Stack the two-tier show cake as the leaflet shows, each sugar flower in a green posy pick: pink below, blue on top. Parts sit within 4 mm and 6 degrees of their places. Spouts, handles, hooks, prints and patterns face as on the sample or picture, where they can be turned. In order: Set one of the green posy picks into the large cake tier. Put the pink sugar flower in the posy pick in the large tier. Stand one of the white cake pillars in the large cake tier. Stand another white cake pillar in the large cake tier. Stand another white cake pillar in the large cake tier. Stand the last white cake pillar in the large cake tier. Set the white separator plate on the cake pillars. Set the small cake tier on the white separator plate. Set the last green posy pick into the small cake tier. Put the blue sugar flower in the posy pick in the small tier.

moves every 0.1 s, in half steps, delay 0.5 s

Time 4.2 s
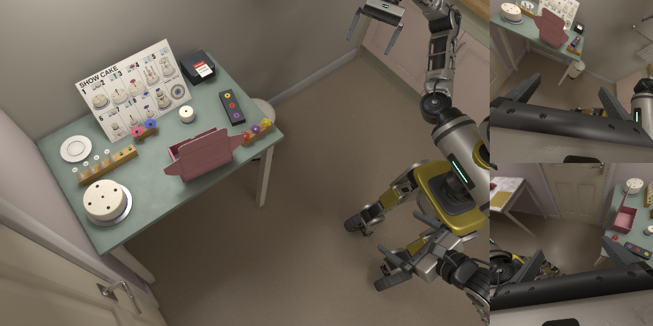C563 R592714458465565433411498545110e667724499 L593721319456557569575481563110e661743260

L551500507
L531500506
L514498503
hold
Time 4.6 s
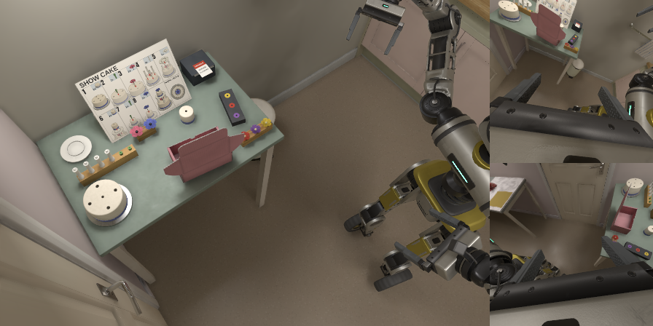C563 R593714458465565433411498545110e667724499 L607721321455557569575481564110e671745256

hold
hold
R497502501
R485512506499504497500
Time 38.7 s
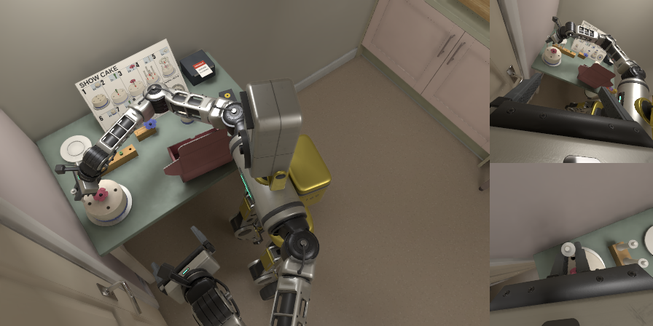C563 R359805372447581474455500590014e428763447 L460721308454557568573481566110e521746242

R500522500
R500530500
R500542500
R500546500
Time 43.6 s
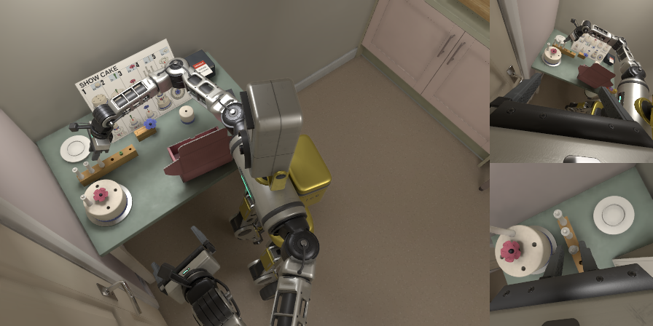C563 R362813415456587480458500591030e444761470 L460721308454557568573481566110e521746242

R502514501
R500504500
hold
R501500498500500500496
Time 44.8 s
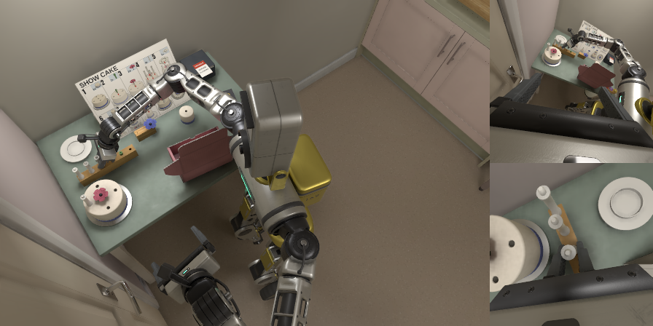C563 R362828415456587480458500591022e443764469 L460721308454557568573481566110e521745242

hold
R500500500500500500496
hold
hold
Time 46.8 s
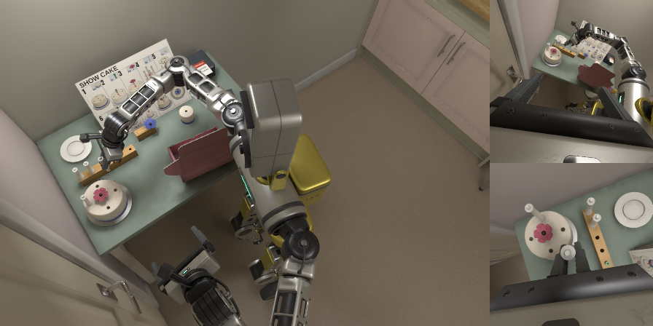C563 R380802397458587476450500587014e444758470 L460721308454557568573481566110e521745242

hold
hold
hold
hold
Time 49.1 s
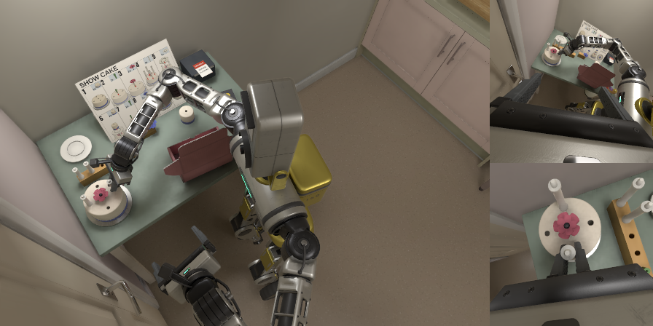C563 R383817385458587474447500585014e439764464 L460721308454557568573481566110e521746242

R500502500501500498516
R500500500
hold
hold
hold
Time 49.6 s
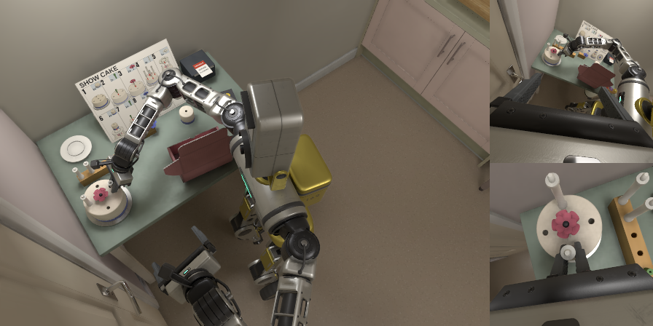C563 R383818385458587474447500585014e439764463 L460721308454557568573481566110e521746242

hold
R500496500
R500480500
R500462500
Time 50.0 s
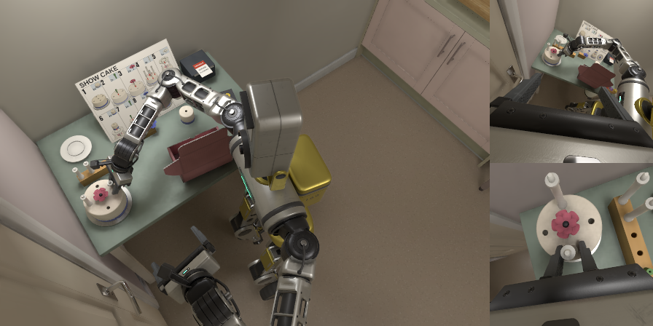C563 R383818385459587474447500585030e439764463 L460721308454557568573481566110e521745242

R500452500
R502448501
R500446500
R496448503
R485452508498506504500
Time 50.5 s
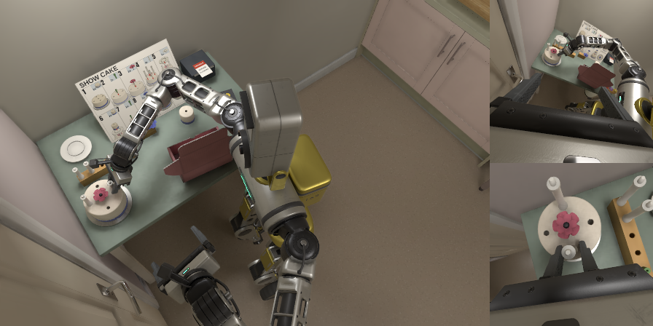C563 R383814385459587474447500585030e438763464 L460721308454557568573481566110e521745242

R469458515498512508500e499484502
R445468529496522512500e498488499
R427478542497528514500e498492499
R428496549496532516500
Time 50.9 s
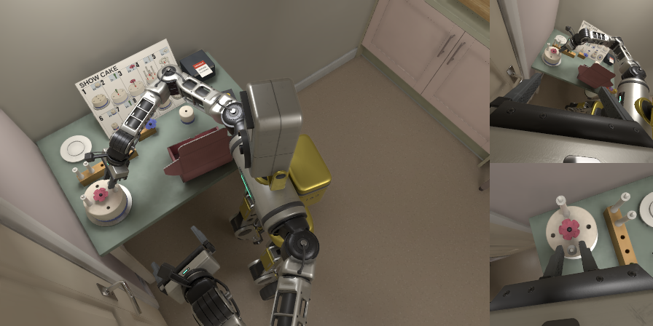C563 R383803385459587474447500585030e438760464 L460721308454557568573481566110e521745242

R436510552494532519500
R443524555494532519500
R446530557495532518500
R454532550495528513500
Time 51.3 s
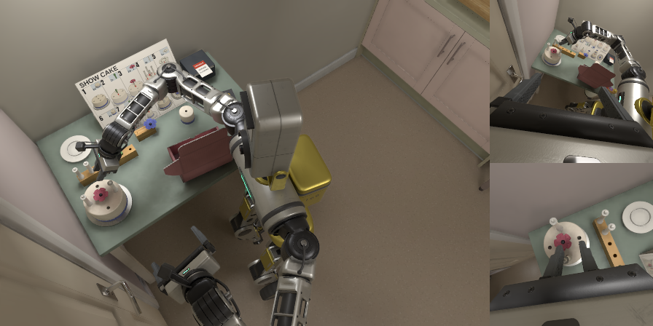C563 R372796392449583479461498592030e438757464 L460721308454557568573481566110e521746242

R464530537496522512500
R478526524498512508500
R489524512
R494516506
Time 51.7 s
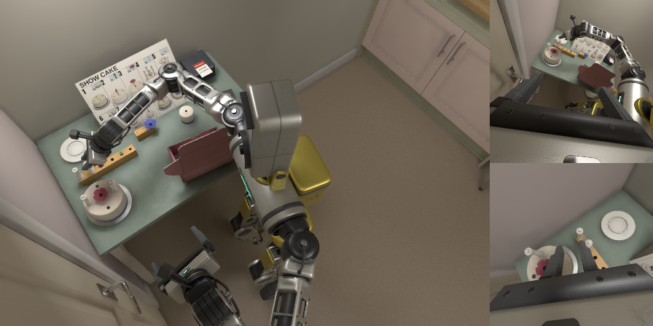C563 R359800403434575490484499599030e439760465 L460721308454557568573481566110e520746242

hold
hold
hold
hold
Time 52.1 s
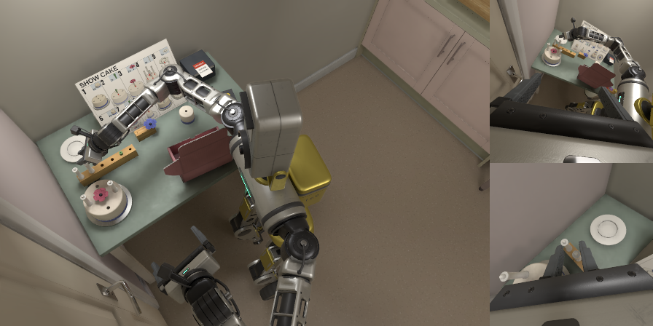C563 R353806409430571496494500600030e440762465 L460721308454557568573481566110e520746242

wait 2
R500518500
R500536500
R502552501
R501554498
R501554498
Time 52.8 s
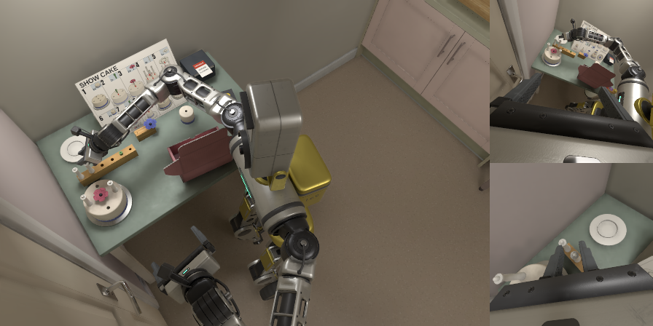C563 R353806409429571496494500600030e440762465 L460721308454557568573481566110e520746242

R500546500
R499534502
R500524500
hold
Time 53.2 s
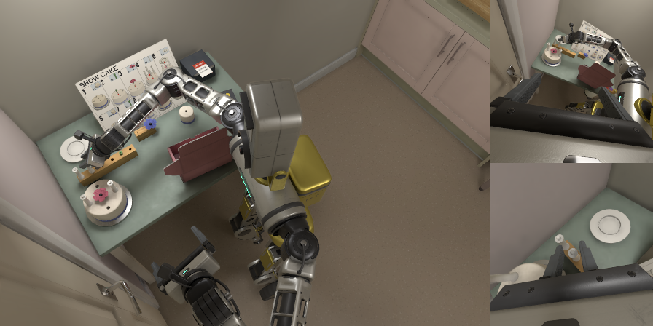C563 R353816409429571496494500600030e440766464 L460721308454557568573481566110e520746242

hold
hold
R499500502500500500496
hold
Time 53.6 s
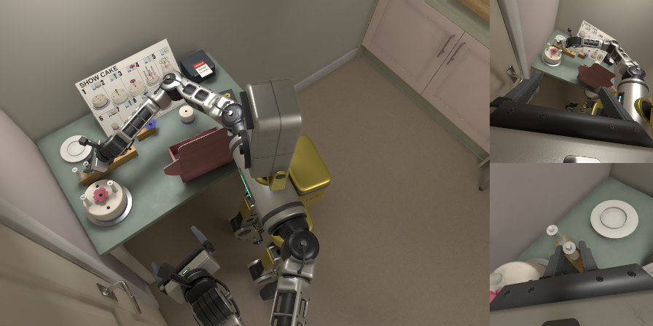C563 R353824409429571496494500600030e439769463 L460721308454557568573481566110e520746242

R502500501500500500496
hold
R500500500500500500496
hold
R500500500500500500496
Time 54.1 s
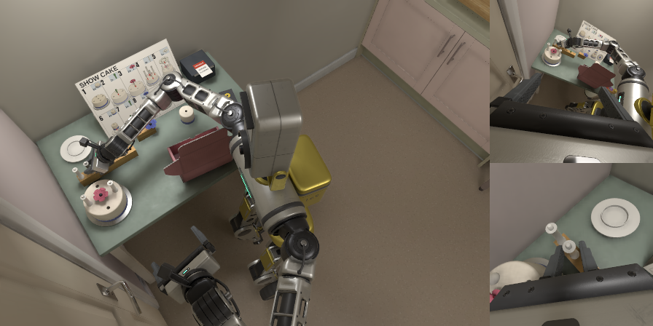C563 R353824409429571496494500600026e439769463 L460721308454557568573481566110e520746242

hold
R500500500500500500496
hold
R500500500500500500496
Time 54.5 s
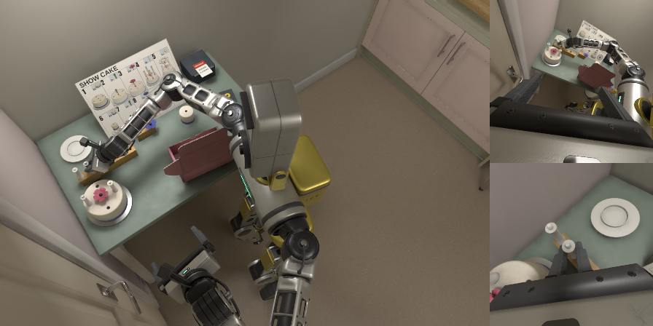C563 R353824409429571496494500600018e440769463 L460721308454557568573481566110e520746242

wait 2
R500482500
R500464500e498482504
R500452500e499476506
R501450498
R505448491500504500500
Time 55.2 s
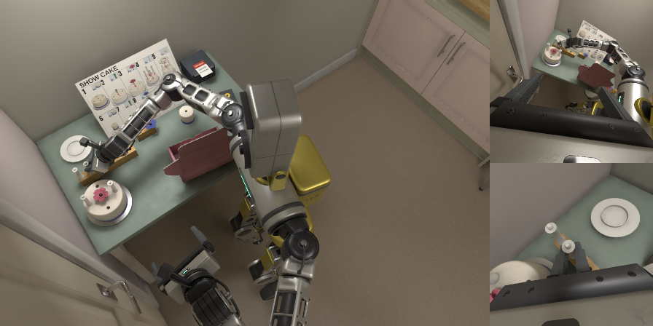C563 R353824409429571496494500600014e440769463 L460721308454557568573481566110e520746242

R508444481500510500500
R516436466500516500500
R524434452500520500500
R528456440
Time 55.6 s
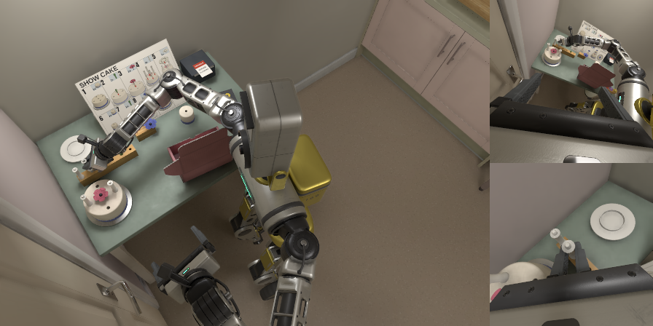C563 R353816409429571496494500600014e440765465 L460721308454557568573481566110e521746242

R528488440
R518510458
R509520480
R504514493
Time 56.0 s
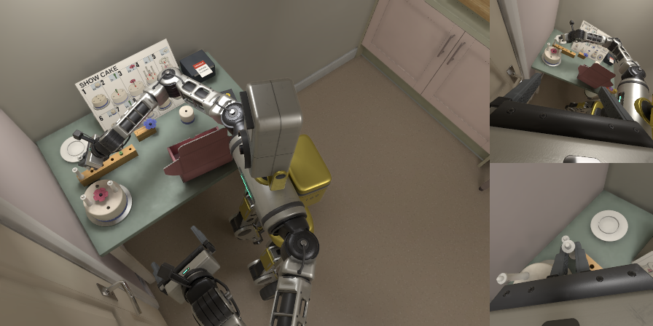C563 R356804404429571502503500600014e436763460 L460721308454557568573481566110e520746242

hold
hold
hold
hold
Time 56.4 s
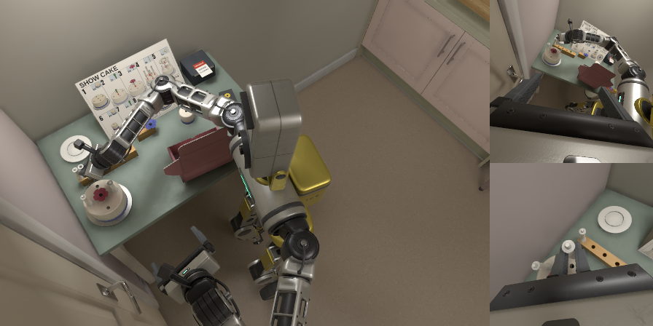C563 R361801394429571505507500600014e433764455 L460721308454557568573481566110e520746242

hold
hold
R511506492
R521512482500502500500
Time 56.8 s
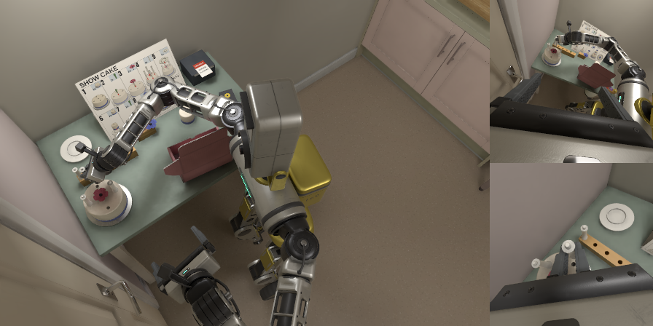C563 R361802393429571504506500600014e433764455 L460721308454557568573481566110e520746242

R520516484
R512518491
R505518496e497496496
R501516498e500500500
R500520500e501506498
R500530500
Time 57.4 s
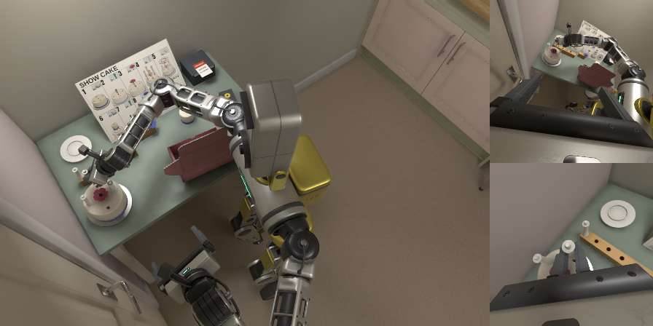C563 R364805390429571505507500600014e432766454 L460721308454557568573481566110e521746242

R500538500
R500546500
R500540500
R500530500
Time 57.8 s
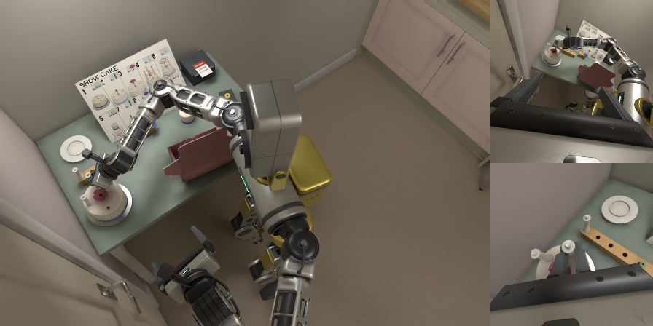C563 R365808390429571505507500600014e432766453 L460721308454557568573481566110e521746242

R500520500500500496500
hold
hold
R500508500501498498500
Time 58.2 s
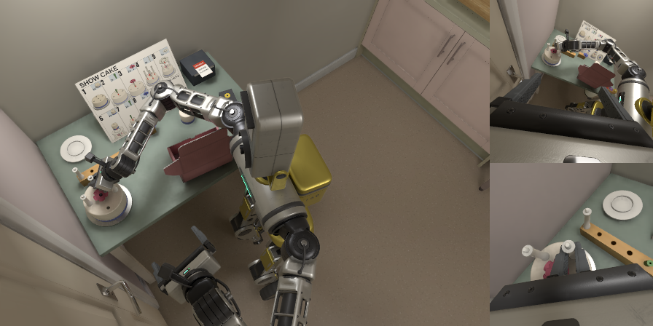C563 R365815390429570505507500600014e433769453 L460721308454557568573481566110e521746242

R500502500500498500516
R500500500500500500500
hold
hold
hold
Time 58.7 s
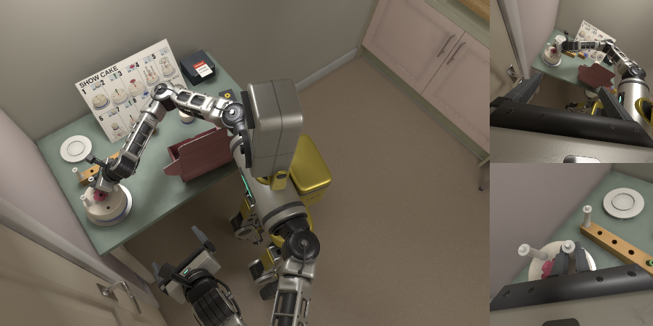C563 R365815390429571505507500600014e433769453 L460721308454557568573481566110e521746242

hold
R499496502
R499482502
R500464500
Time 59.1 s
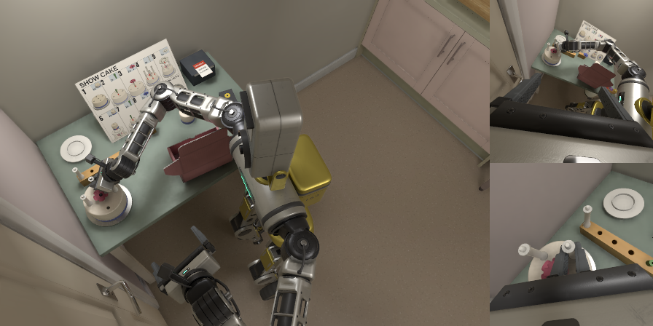C563 R365815390429571505507500600014e433769453 L460721308454557568573481566110e521746242

R500454500
R500450500
R497450501
R494452503500498500500
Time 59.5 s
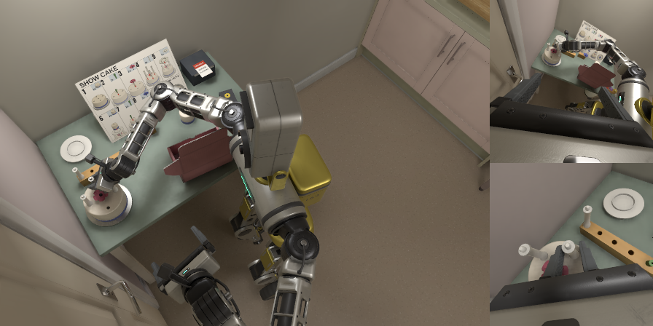C563 R365814390429571505507500600030e433768453 L460721308454557568573481566110e521745242

R483462507500490500500
R469474511500480500500
R456480517500470500500
R450484521500466500500
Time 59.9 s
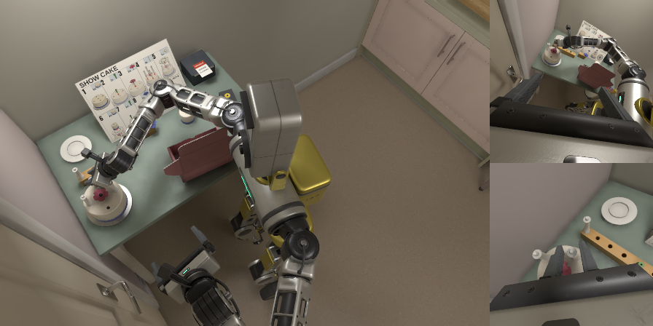C563 R365803390429571505507500600030e432765454 L460721308454557568573481566110e521745242

R451492523500464500500
R455502524500464500500
R462516525500464500500
R469530528500466500500
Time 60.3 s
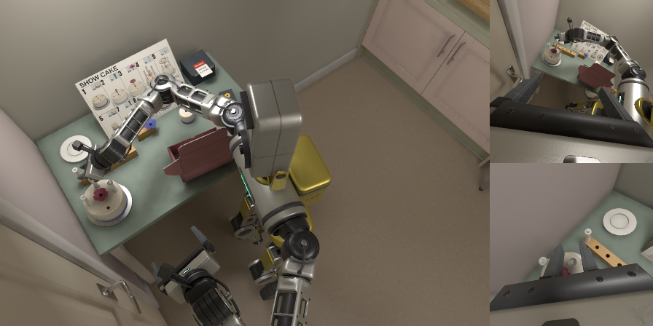C563 R358797392430571495493500600030e434762457 L460721308454557568573481566110e521745242

R477536526500470500500
R485534519500476500500
R492530511501486503500
R496528507
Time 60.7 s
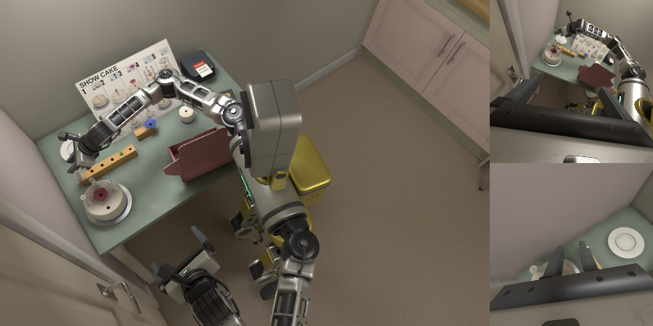C563 R349797397434571477467500594030e436761461 L460721308454557568573481566110e521745242

R498518504
hold
hold
hold
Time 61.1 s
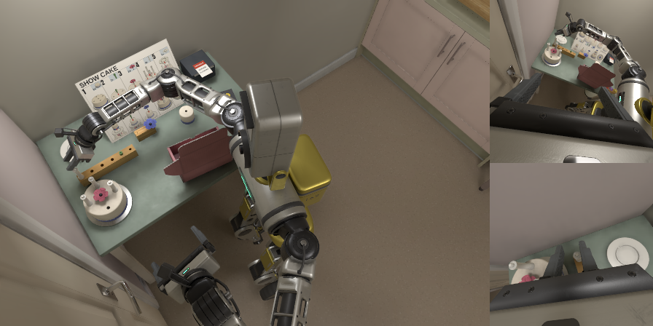C563 R345804402438571465451500587030e438763462 L460721308454557568573481566110e521745242

hold
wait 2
R500518500e498498499
R498536499
R498550499
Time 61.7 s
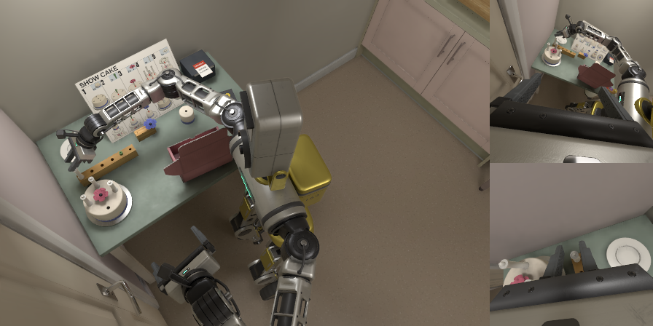C563 R345806402438571466451500587030e438763462 L460721308454557568573481566110e521745242

R500554500
R502552501
R503546499
R500536500
R500524500
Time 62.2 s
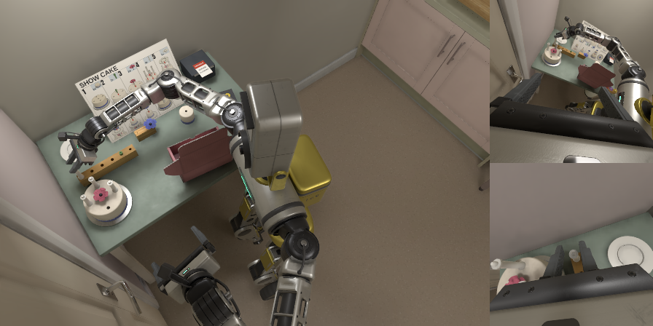C563 R344813402438571466451500587030e437765462 L460721308454557568573481566110e521746242

R500512500
hold
hold
R500498500498500499496
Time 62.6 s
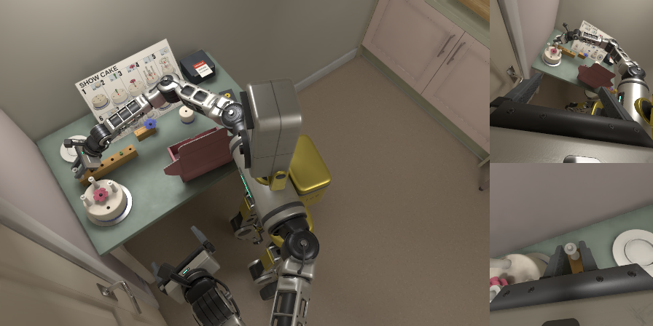C563 R344823402438571465451500587030e437768460 L460721308454557568573481566110e521746242

hold
R500500500500500500496
hold
R500500500500500500496
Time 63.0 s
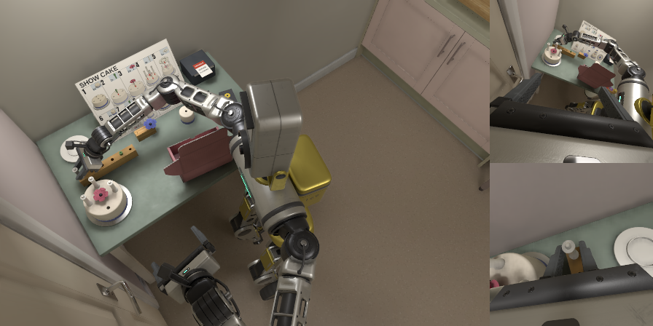C563 R345824402438571466451500587030e437769460 L460721308454557568573481566110e521746242

R500500500
R500500500500500500496
hold
R500500500500500500496
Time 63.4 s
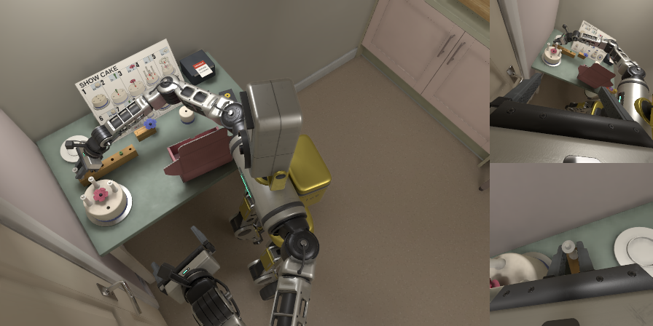C563 R345824402438571465451500587022e437769460 L460721308454557568573481566110e521746242

hold
R500500500500500500496
hold
hold
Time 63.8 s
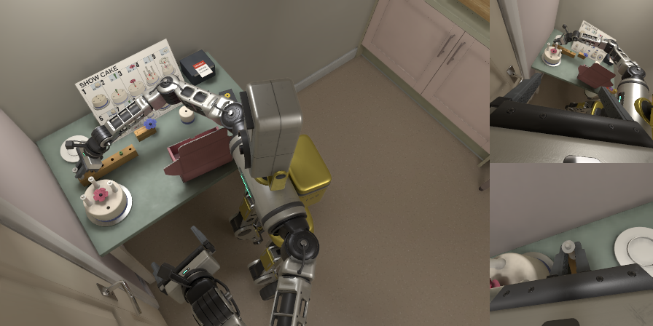C563 R345824402438571465451500587014e437769460 L460721308454557568573481566110e521746242

R500482500
R500462500
R500448500
R501444498
R505440496500496500500
R508434489500490500500
R521422475501484498500
R534416459501480498500
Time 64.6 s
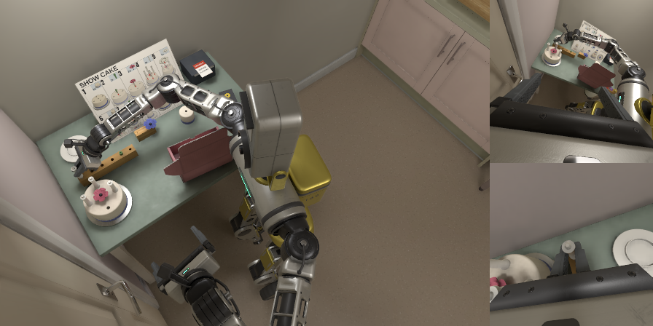C563 R345819402438571465451500587014e437767461 L460721308454557568573481566110e521746242

R547428443500474500500
R555448432500468500500e496484498
R561460421500466500500e494484494
R565466417500464500500
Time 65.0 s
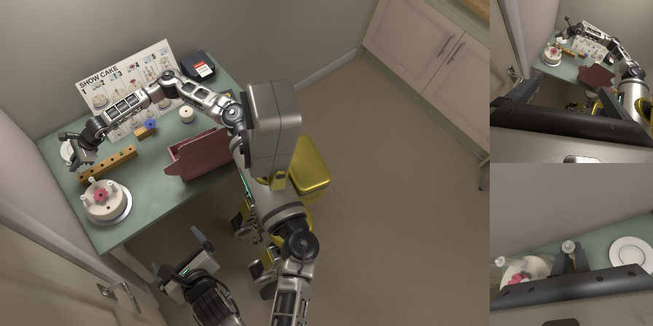C563 R346805400440571462447500585014e438762463 L460721308454557568573481566110e521746242

R568474416500464500500
R565482422498464499500
R555508432498472499500
R544534444500482500500
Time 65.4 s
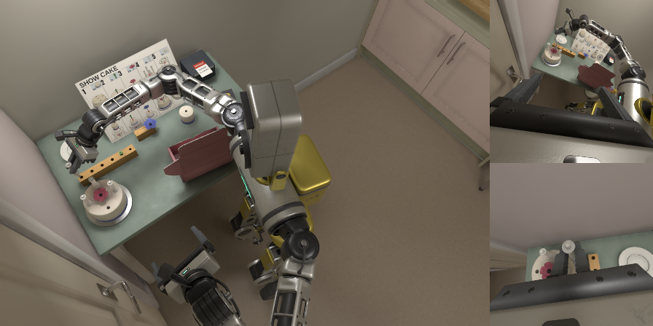C563 R357791387449571451431500572014e437758463 L460721308454557568573481566110e521746242

R522558471500490500500
R505572496
R496562507
R497540505
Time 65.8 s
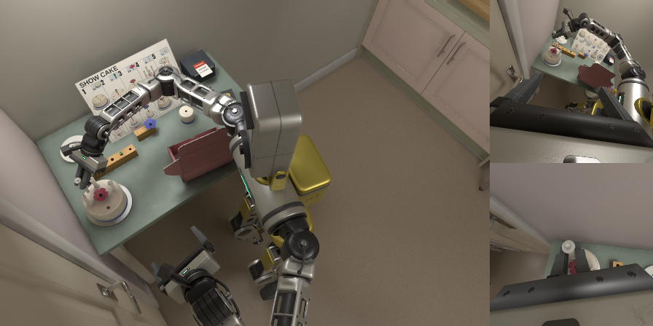C563 R371786370464571439414500551014e434759459 L460721308454557568573481566110e521746242

R499518502
R500506500
hold
hold
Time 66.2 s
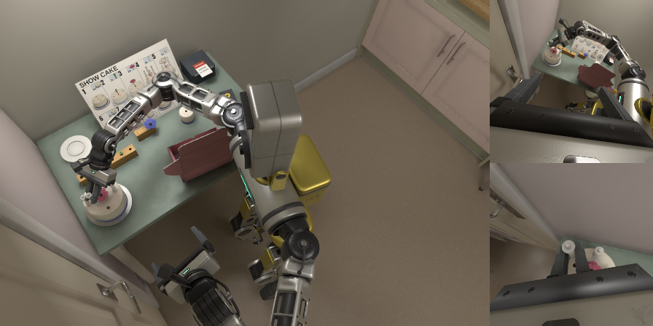C563 R375799365468571437411500546014e435763458 L460721308454557568573481566110e521746242

hold
hold
hold
R513504505
R527510510
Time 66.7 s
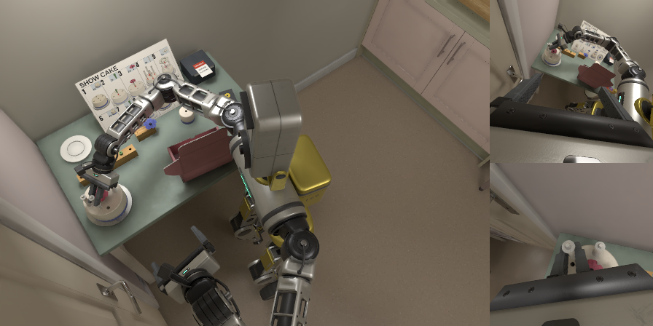C563 R375803365468571437411500546014e435764458 L460721308454557568573481566110e521746242

R524516511
R515516506
R508518502
R502518501
R500522500
R498528499
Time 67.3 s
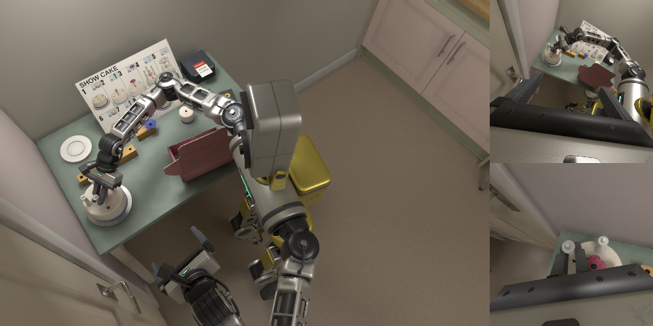C563 R379804367467571437411500546014e437764461 L460721308454557568573481566110e521746242

R500538500
R500548500
R500544500
R500534500
